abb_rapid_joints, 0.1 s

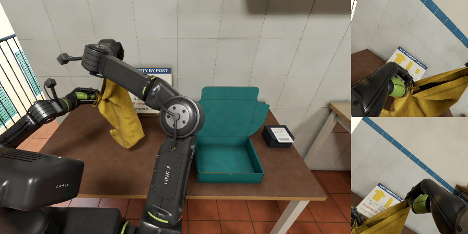R joints 147 16 -108 78 -103 59 -114, 573 -16 1303, 64 6 -77, 77 7 64, 0, tips 12 54 118, 21 53 125, 2 58 126, -12 49 122, -27 51 109. L joints 84 40 -53 111 44 -64 125, 571 64 1158, 46 -85 -26, -88 -47 0, 0, tips 8 -57 116, 22 -49 122, 4 -64 127, -13 -56 122, -27 -58 109. Torso joints 293. Base. Camera -139 -280 1572, 80 2 -60, 2 -100 -1
T_ROB_R: MoveAbsJ [147.0,16.0,-107.8,78.0,-103.0,59.1,-113.6], vmax, fine, tool0;
T_ROB_R: g_MoveTo 0.0;
T_ROB_R: Set_thumb [11.8,54.1,118.2];
T_ROB_R: Set_index [20.9,52.5,124.6];
T_ROB_R: Set_middle [1.8,57.8,126.2];
T_ROB_R: Set_ring [-12.2,49.1,121.8];
T_ROB_R: Set_little [-27.2,51.3,109.2];
T_ROB_L: MoveAbsJ [83.7,39.9,-52.8,111.4,43.7,-63.9,125.4], vmax, fine, tool0;
T_ROB_L: g_MoveTo 0.0;
T_ROB_L: Set_thumb [8.3,-56.7,116.1];
T_ROB_L: Set_index [21.7,-48.5,121.7];
T_ROB_L: Set_middle [3.9,-64.4,126.9];
T_ROB_L: Set_ring [-12.9,-55.8,122.0];
T_ROB_L: Set_little [-27.4,-57.5,109.4];
Set_torso [292.8];
Set_base [0.0,0.0,0.0];

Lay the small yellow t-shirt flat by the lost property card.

T_ROB_R: MoveAbsJ [147.1,16.0,-107.8,77.9,-103.0,59.2,-113.7], vmax, fine, tool0;
T_ROB_R: Set_thumb [20.7,78.6,100.3];
T_ROB_R: Set_index [19.4,31.7,113.2];
T_ROB_R: Set_middle [4.8,42.7,118.6];
T_ROB_R: Set_ring [-12.2,49.0,121.8];
T_ROB_R: Set_little [-27.1,51.3,109.2];
T_ROB_L: MoveAbsJ [82.5,40.8,-52.7,112.6,43.1,-63.6,125.9], vmax, fine, tool0;
T_ROB_L: g_MoveTo 22.2;
T_ROB_L: Set_thumb [16.1,-22.1,124.5];
T_ROB_L: Set_index [20.8,-70.6,125.6];
T_ROB_L: Set_middle [3.9,-68.6,125.2];
T_ROB_L: Set_ring [-12.9,-66.9,122.0];
T_ROB_L: Set_little [-28.8,-68.2,109.8];
Set_base [0.0,-0.3,0.0];
